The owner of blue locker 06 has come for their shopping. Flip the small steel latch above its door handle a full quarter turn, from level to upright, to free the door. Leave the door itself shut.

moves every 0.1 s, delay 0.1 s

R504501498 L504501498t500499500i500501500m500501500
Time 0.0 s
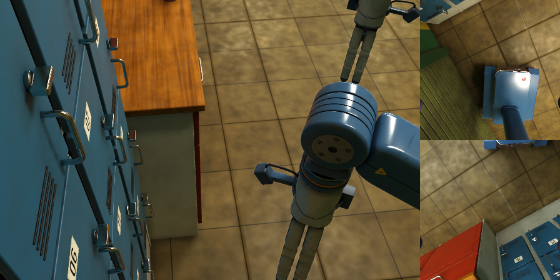C550 R573643435500600500462500408126t500425646i512574647m488574647e646616404 L530644331500600500538500592126t500575645i512426647m488426647e603616300

R504500498 L502500499499500501500t500488500i500512500m500512500
L500502500498501503500i500512500m500512500
L496505501496501506500t500490500i500511500m500511500
L493506501494502508500t500493500i500511500m500511500
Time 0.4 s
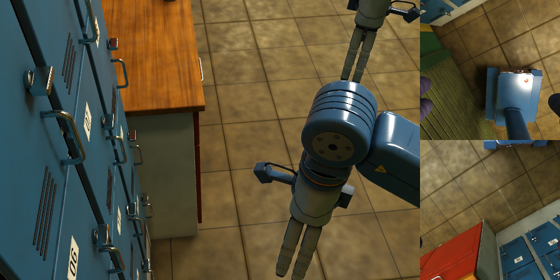C550 R573643434500600500462500408126t500425646i512574647m488574647e646616404 L528644331497600498539503592110t500564646i512437647m488437647e603616301

L489507501492503511500t500494500i500511500m500511500
L485508501490503513500t500494500i500511500m500511500
L483508501488503514500t500494500i500511500m500511500
L482508500487503514500t500493500i500511500m500511500
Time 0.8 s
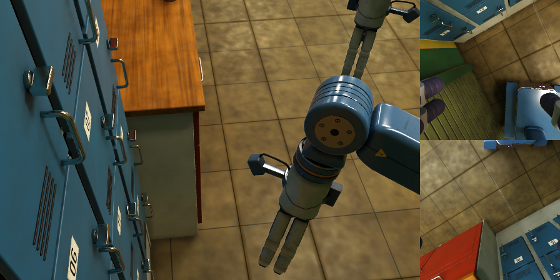C550 R573643434500600500462500408126t500425646i512574647m488574647e646616404 L521647331481597485540521589090t500557646i512450647m488450647e606616304

L481507498487503515500t500492500i500511500m500511500
L481506497486504515500t500491500i500512500m500512500
L481505497486504514500t500491500i500512500m500512500
L481504497487504514500t500491500i500511500m500511500
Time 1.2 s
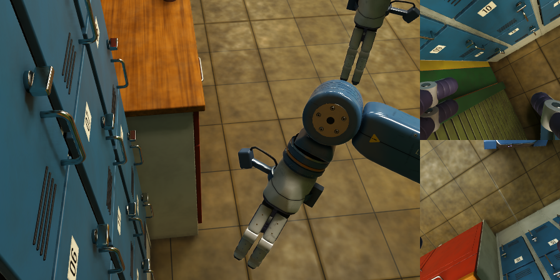C550 R573643434500600500462500408126t500425646i512574647m488574647e646616404 L512650331461586468538547580067t500547646i512463647m488463647e609616310

L480504498486504514500t500492500i500505500m500505500
L480503498486505514500t500489499i500504499m500504499
L480503499486506513500t500488499
L480503499486506513500t500497499i500505499m500505499
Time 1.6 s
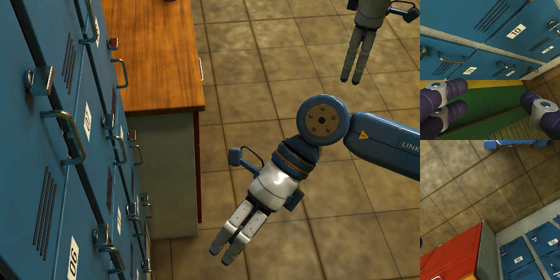C550 R573643435500600500462500408126t500425646i512574647m488574647e646616404 L501651330443569455531568566047t500535646i512471647m488471647e610617315

L480504500486506513500t500490498i500511498m500511498
L480504501487507513500t500496500i500502500m500502500
L479504502487509513500t500486497i500507498m500507498
L480505504487510512500t500501501i500495501m500495501
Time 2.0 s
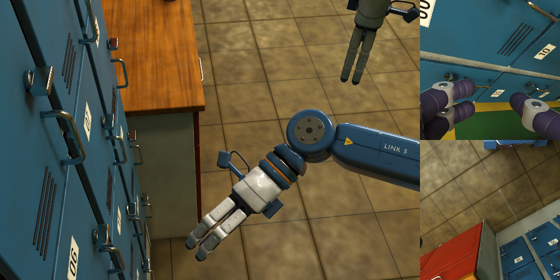C550 R573643435500600500462500408126t500425646i512574647m488574647e646616404 L491652330428547450522585548032t500527645i512478645m488478645e609619319

L480505506488510512500
L479506507488511511500
L479508508488513510500
L479509508489514509500
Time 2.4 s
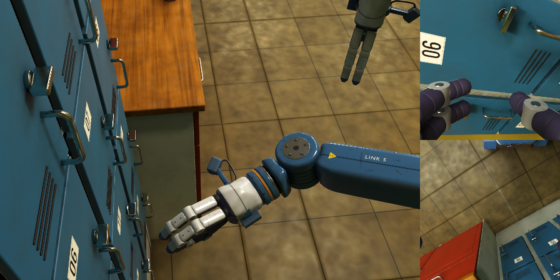C550 R573643435500600500462500408126t500425646i512574647m488574647e646616404 L479655334413523457512596526037t500528645i512474646m488474646e605623321

L480509508490515509500
L481508507491515508500
L483507506491514507500
L485505505492513506500
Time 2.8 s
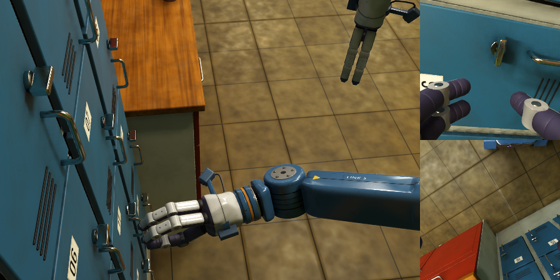C550 R573643434500600500462500408126t500425646i512574647m488574647e646616404 L471658337404509472506599512037t500528645i512474646m488474646e601624319

L488503503493511505500
L491501501494509504500
L495500500496506503500
L498499500497504502500
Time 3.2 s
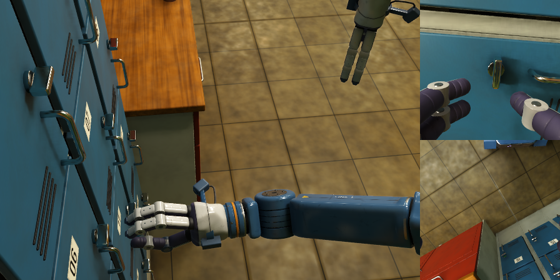C550 R573643434500600500462500408126t500425646i512574647m488574647e646616404 L465660339401501486501600502037t500528645i512474646m488474646e596626315

L500499500
hold
L502499499500501500500
hold
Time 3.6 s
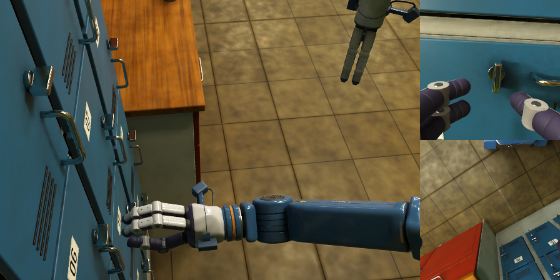C550 R573643435500600500462500408126t500425646i512574647m488574647e646616404 L464660340401500488500600500037t500528645i512474646m488474646e594626314

hold
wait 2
L503498499
L504497498
hold
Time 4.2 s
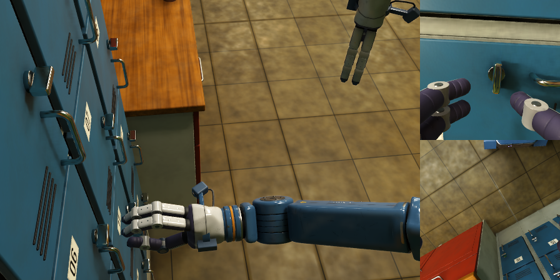C550 R573643435500600500462500408126t500425646i512574647m488574647e646616404 L464660340401500489500600500037t500528645i512474646m488474646e594626314

hold
hold
L499500499t500495500i500504500m500504500
L495501499
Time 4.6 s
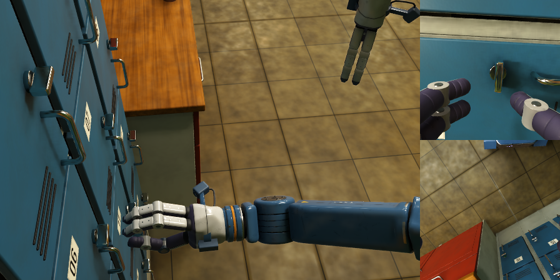C550 R573643434500600500462500408126t500425646i512574647m488574647e646616404 L464659339401500489500600500037t500528645i512474646m488474646e594626314

L489503499t500495500i500504500m500504500
L486504498t500495500i500504500m500504500
L485504498t500495500i500504500m500504500
L487503498t500495500i500504500m500504500
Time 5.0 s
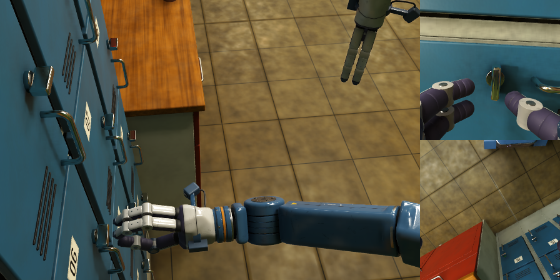C550 R573643434500600500462500408126t500425646i512574647m488574647e646616404 L459661339401500489500600500027t500522645i512478646m488478646e590629313

L491502498t500495500i500504500m500504500
L495501498t500495500i500504500m500504500
L499500499t500495500i500504500m500504500
L501499499500500500500t500495500i500504500m500504500
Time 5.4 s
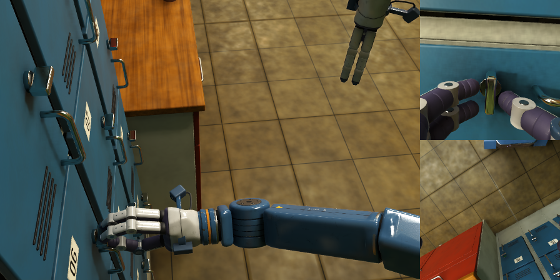C550 R573643434500600500462500408126t500425646i512574647m488574647e646616404 L454662339401500489500600500015t500515645i512483646m488483646e586633313

Lt500495500i500504500m500504500
L503499499498500500500t500501500i500504500m500504500
L503499498492500499500t500501500i500504500m500504500
L503499498484500498500i500502500m500505500
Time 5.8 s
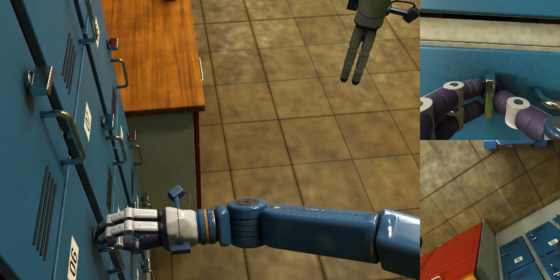C550 R573643434500600500462500408126t500425646i512574647m488574647e646616404 L453662339401500489500600499008t500512646i512487646m488487646e586634313

L503499498471500497500i500499500m500505500
L502499499459500496500m500505500
L502499499451500494500m500505500
L502499499448500494500t500493497i500508497m500503498
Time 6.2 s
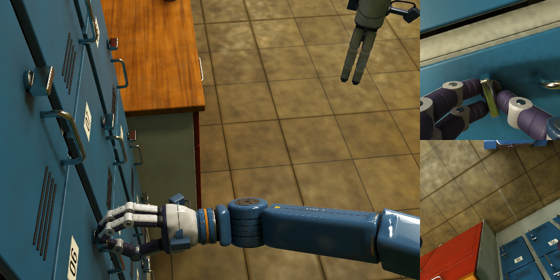C550 R573643434500600500462500408126t500425646i512574647m488574647e646616404 L453662339401500489504591459010t500515646i512484647m488492647e585634313

L502499499446500494500t500482492i500519493m500509495
L501500498445500494500t500471485i500529488m500515491
L502499499446500494500t500470484i500531486m500515491
L502499499448500494500i500531486m500514492
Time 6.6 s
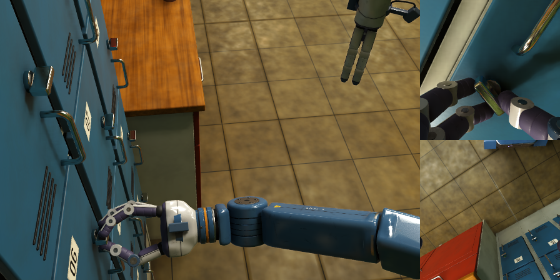C550 R573643434500600500462500408126t500425646i512574647m488574647e646616404 L453661340401500489510529405010t500515646i512480648m488497644e585634313

L502500499454500495500
L502500499463499496500m500514493
L502500498473499497500
L502500498480500498500
